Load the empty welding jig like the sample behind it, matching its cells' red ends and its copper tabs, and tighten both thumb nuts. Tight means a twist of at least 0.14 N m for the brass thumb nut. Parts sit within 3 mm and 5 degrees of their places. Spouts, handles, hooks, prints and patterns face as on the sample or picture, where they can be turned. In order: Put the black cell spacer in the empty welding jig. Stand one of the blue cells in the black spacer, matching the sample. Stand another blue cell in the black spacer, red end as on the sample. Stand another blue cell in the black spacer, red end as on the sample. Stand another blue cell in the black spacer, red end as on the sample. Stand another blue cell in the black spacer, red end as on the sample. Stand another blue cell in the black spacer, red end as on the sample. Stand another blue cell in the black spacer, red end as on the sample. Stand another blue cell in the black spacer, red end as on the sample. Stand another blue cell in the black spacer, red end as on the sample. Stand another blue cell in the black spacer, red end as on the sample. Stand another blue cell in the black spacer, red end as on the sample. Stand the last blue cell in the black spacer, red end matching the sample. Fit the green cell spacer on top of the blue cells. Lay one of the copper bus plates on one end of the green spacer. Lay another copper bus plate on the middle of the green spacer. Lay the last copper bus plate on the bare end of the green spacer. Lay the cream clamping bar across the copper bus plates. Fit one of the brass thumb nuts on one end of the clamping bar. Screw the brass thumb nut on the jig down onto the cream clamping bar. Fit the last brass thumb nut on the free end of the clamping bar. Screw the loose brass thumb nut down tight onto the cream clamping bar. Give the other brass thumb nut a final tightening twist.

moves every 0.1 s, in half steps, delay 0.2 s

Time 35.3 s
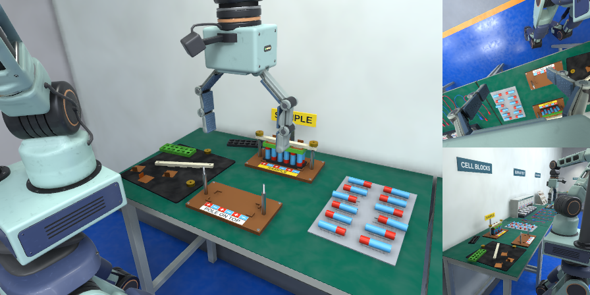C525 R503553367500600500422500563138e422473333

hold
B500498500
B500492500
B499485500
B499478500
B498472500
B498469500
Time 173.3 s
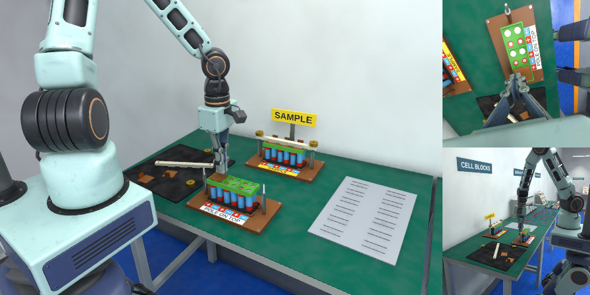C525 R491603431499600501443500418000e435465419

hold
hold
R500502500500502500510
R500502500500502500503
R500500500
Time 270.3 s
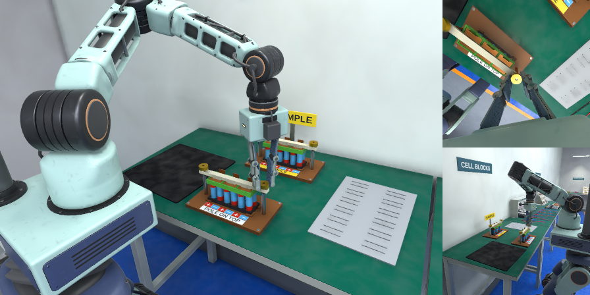C525 R517600408500600501597500523026e446501450

R499500496498606501500e503504501
R499500496498568501500
hold
hold
R499500496501502502500
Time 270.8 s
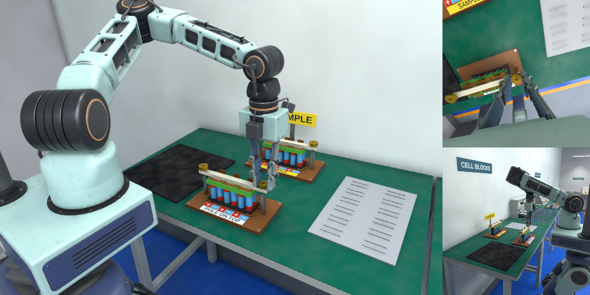C525 R517600408500600500578500437026e445507453

hold
hold
R498500497500536500500
R498500497500572500500
R498500497499590503500e504502499
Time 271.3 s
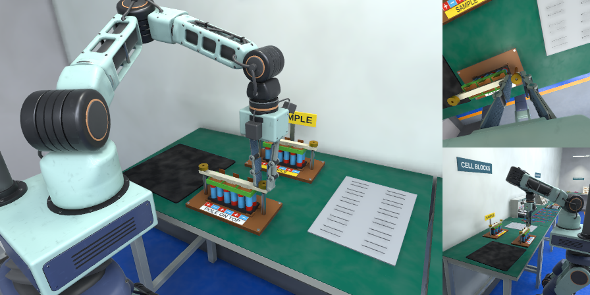C525 R517600408500600500574500433026e445507453

R498500497501598502500e505494497
R498500497501600502500
R498500497501594502500
R498500497500560500500
R498500497500524500500
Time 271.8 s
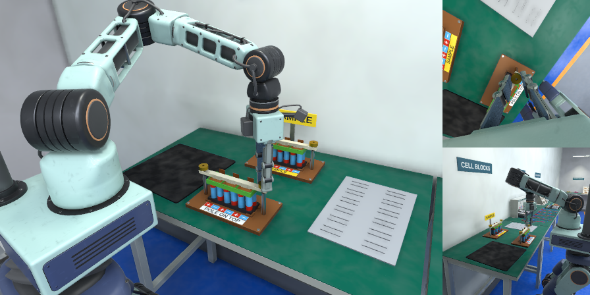C525 R517600407500600500507500400026e445509454

hold
R499500498
R499500498500504500510
hold
R499500498
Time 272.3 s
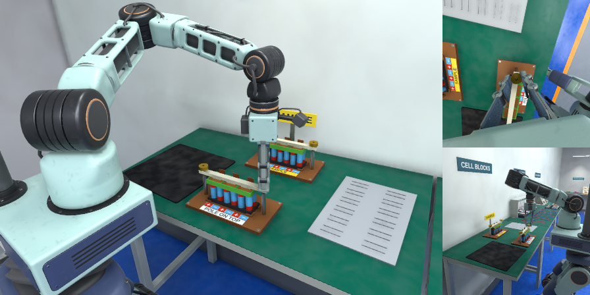C525 R517600407500600500481500402026e445510454

hold
R500498500
R500490500500496500500
R501478502500488500500
R499462503500476500500
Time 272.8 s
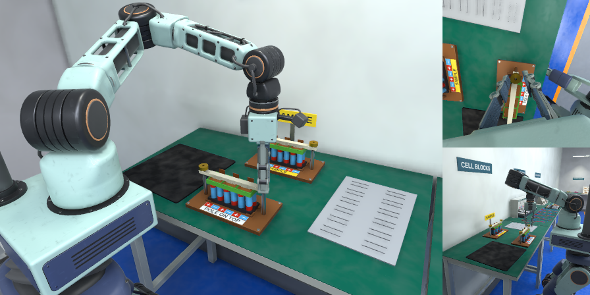C525 R517600407500600500480500402036e445510454

R496448505500462500500
R490438507500440500500
R485434510500422500500
R482438512500414500500e462446475
R480446513498414501500
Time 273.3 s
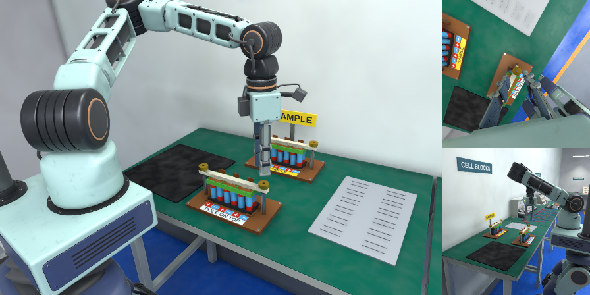C525 R515585409500600501527500404036e439498450

R478454514498412501500
R478458514501412502500
R477462516501412502500
R476468518500412500500e461452459
R476472518500412500500e462456458
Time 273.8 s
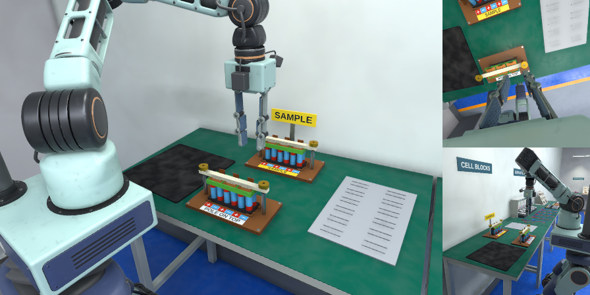C525 R510573412500600501586501449036e430486442

R475474517500410500500e467454450
R477478516500410500500
R473480518500410500500
R473484518500410500500
R473488518498410501500
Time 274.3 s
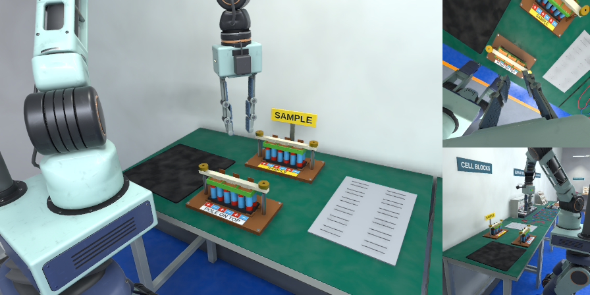C525 R503565417500600501595500531036e420473429

R475492517498412501500e485468442
R475494519500410500500e490470442
R473498518501410502500e497468437
R473500518501412502500e503470436
R475506517500412500500e507474438
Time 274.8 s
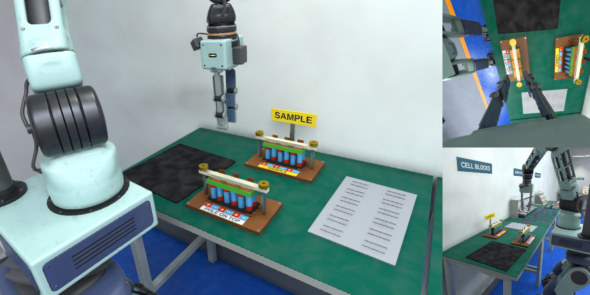C525 R496563422500600500538500592036e414462412

R473510518500410500500e512476439
R475514517500412500500e520480443
R477518516500412500500e527482446
R475522517500410500500e535484448
R475528517501412502500e543486449
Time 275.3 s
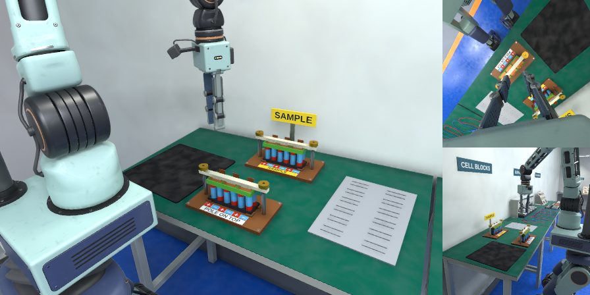C525 R488565427500600500456500590036e417455395

R477536516501412502500e549490458
R478540517500410500500e534496487
R480548516502412499500e504504531
R480560516502414499500
R482574512500416500500
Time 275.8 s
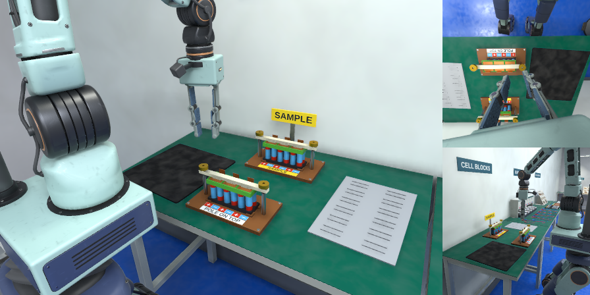C525 R482574431500600500403500526036e427452385

R487582509500422500500
R490580507500438500500
R493564504501462502500
R496544501503480501500e508518540
R500524500502492499500e499512524
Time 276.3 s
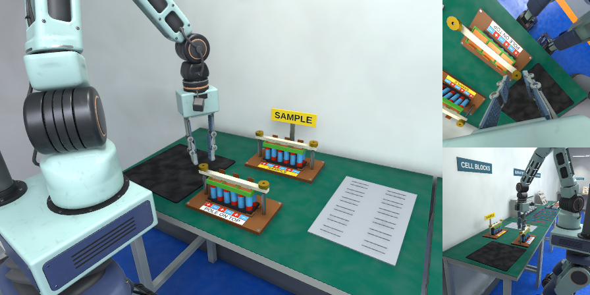C525 R478595434500600499409499460036e428457405

R500508500e499506510
R500502500
hold
hold
R500500500500500500477
hold
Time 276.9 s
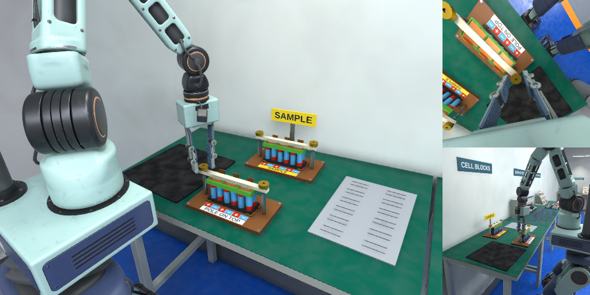C525 R478600434500600500411500454036e429460411

hold
hold
hold
hold
R500500500500520500500
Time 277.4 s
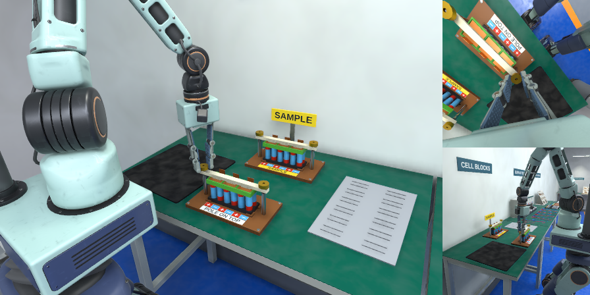C525 R478600434500600500411500454026e429460411

R500500500500556500500
R500500500500586500500
R500500500500602500500
R500500500500608500500
R500500500500608500500
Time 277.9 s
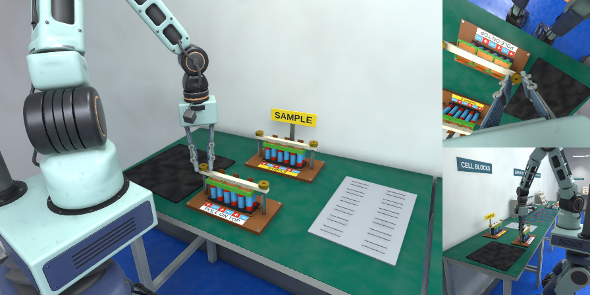C525 R478600434500600500400500499025e425462414

R500500500500608500500e466526532
R500500500500608500500
R502500499500608500500
R502500499500612500500
R502500499500612500500
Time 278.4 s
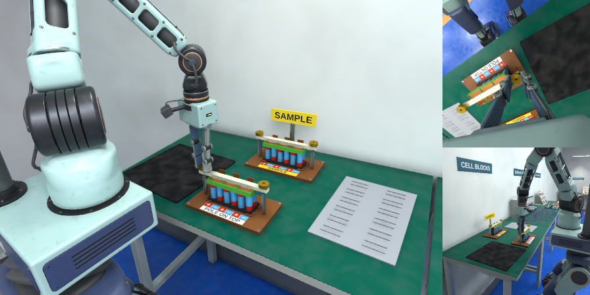C525 R478600434500600500445500584025e416469423

R502500499500612500500
R501500497500610500500
R501500497500610500500
R499500498498588501500
R499502498497546499500
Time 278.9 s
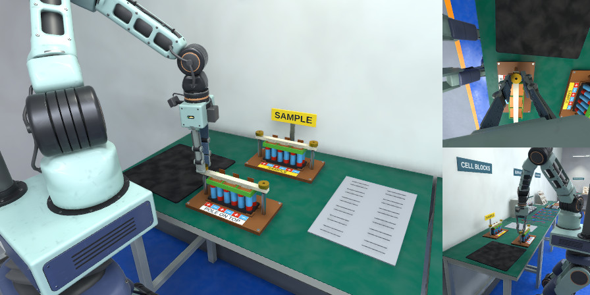C525 R478600434500600501541499591027e406479433

hold
hold
R501502497501536502500
R501502497501572502500
R499502498498590501500
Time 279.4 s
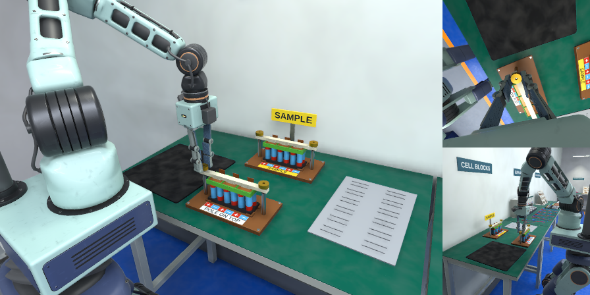C525 R478600434500600500568500573026e403484436

R498502501498596501500
R500502500500602500500
R499502498500596500500e483542521
R500500500500562500500
R500500500500522500500
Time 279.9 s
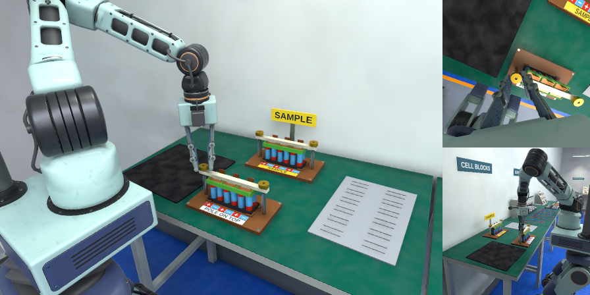C525 R478600433500600500599500488026e398495442

hold
hold
R500500500500504500511
hold
hold
hold
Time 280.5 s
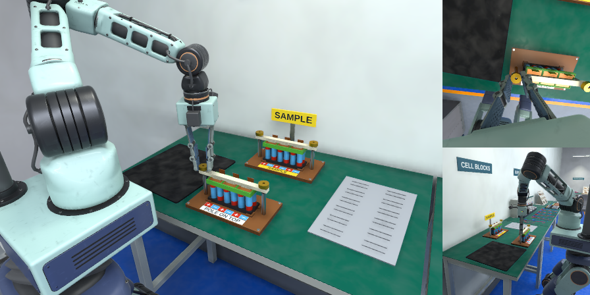C525 R478600434500600500598500479026e398496443

R500496500500500500500
R499484498500498500500
R499466498
R500446500
R501422502500500500534
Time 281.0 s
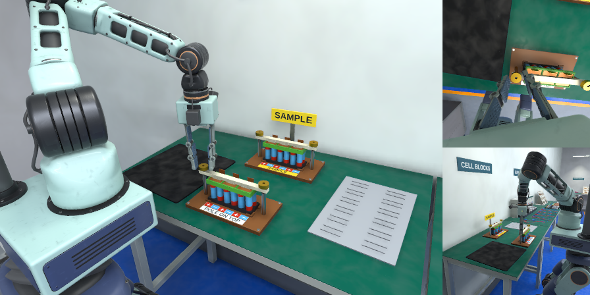C525 R478598433500600500598500479036e397495442

R500396500500498500500e476472468
R499380498e478472467
R500374500e485472467
R500384500e494476473
R500408500e499480481
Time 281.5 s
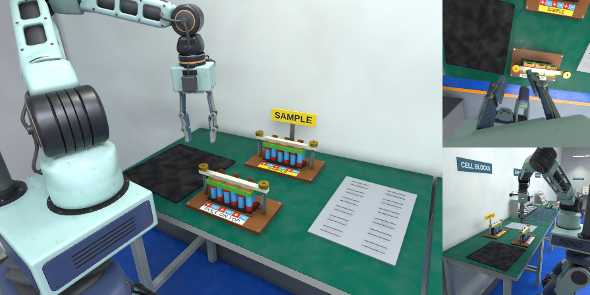C525 R478571433500600501598500480068e391486432

R500446500e503488491
R500482500
R500502500
hold
hold
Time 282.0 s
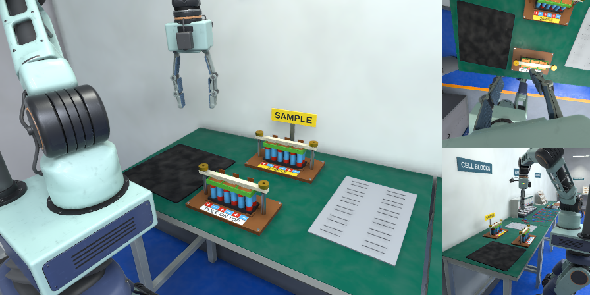C525 R478555433500600501598500480070e390484429

hold
hold
hold
hold
hold
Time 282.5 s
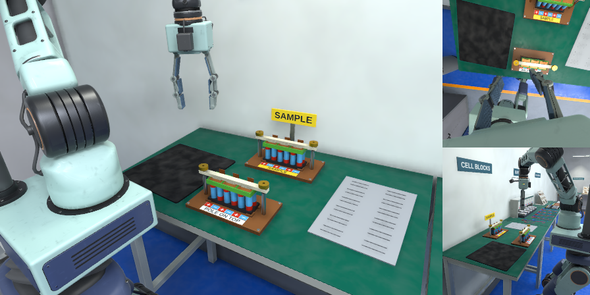C525 R478555433500600500598500480070e390484430

hold
hold
hold
hold
hold
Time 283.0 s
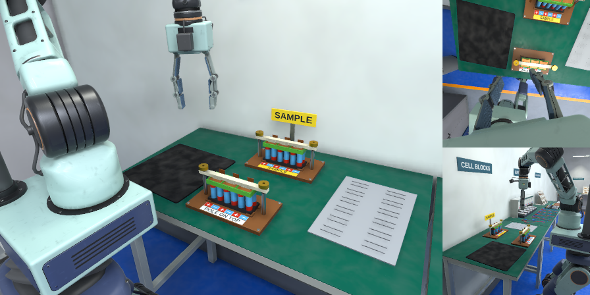C525 R478555433500600500598500480070e390484430

done
